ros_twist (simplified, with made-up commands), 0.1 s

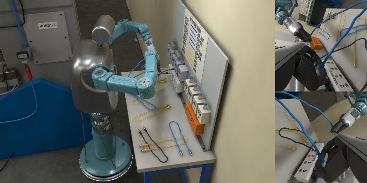R 452 -44 260, 46 0 -89, 0 100 0, 3, tips 19 34 106, 19 57 107, 7 46 62. L 451 133 261, 47 0 -88, -1 100 -1, 2, tips 18 -34 106, 19 -57 108, 7 -45 62. Base. Camera 151 -1535 1245, 8 79 -61, 99 -11 -2

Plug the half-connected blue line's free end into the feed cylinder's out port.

right_twist: {linear: {x: 0.000, y: 0.000, z: 0.000}, angular: {x: 0.00, y: 0.00, z: 0.00}}
right_gripper: {position: 0.000}
right_thumb: {thumb_x: 0.000, thumb_y: 0.000, thumb_z: 0.000}
right_index: {index_x: 0.000, index_y: 0.000, index_z: 0.000}
right_middle: {middle_x: 0.000, middle_y: 0.000, middle_z: 0.000}
left_twist: {linear: {x: 0.000, y: 0.000, z: 0.000}, angular: {x: 0.00, y: 0.00, z: 0.00}}
left_gripper: {position: 0.000}
left_thumb: {thumb_x: 0.000, thumb_y: 0.000, thumb_z: 0.000}
left_index: {index_x: 0.000, index_y: 0.000, index_z: 0.000}
left_middle: {middle_x: 0.000, middle_y: 0.000, middle_z: 0.000}
cmd_vel: {linear: {x: 0.009, y: 0.026}, angular: {z: 0.04}}
